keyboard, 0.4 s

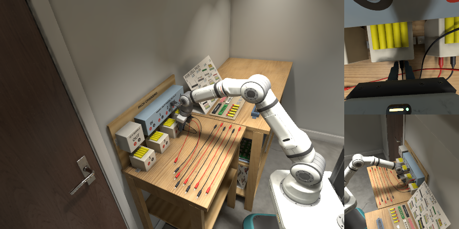R -34 776 1014, -23 96 13, 51 0 86, 16. Base. Camera 821, -7 55 83, 99 12 0

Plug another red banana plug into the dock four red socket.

> r4 z5
